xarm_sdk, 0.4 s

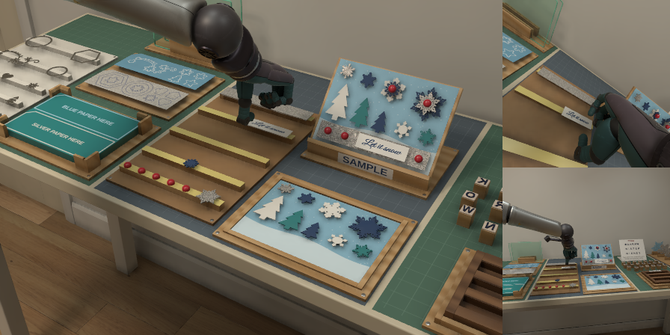R 538 -415 55, 2 -1 -100, 89 -46 2, 23, tips 17 21 107, 17 74 108, 6 43 74, -10 40 66, -21 39 60. Base. Camera -425 -612 644, 80 18 -58, 21 -98 -2
arm.set_servo_cartesian([538.1, -414.8, 55.2, 178.8, 0.0, 62.3])
arm.set_gripper_position(200)
arm.move_thumb(17.0, 21.0, 106.7)
arm.move_index(16.6, 73.6, 107.6)
arm.move_middle(6.3, 43.4, 73.8)
arm.move_ring(-9.6, 39.9, 65.7)
arm.move_little(-21.0, 39.0, 59.7)
base.move(0.0, 0.0, 0.0)

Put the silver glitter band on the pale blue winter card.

arm.set_servo_cartesian([636.8, -427.5, 44.4, 177.2, 0.0, 68.5])
arm.set_gripper_position(203)
arm.move_thumb(16.9, 20.8, 106.7)
arm.move_index(16.1, 74.3, 107.9)
arm.move_little(-20.7, 38.9, 59.8)
base.move(-0.2, 0.1, 0.0)
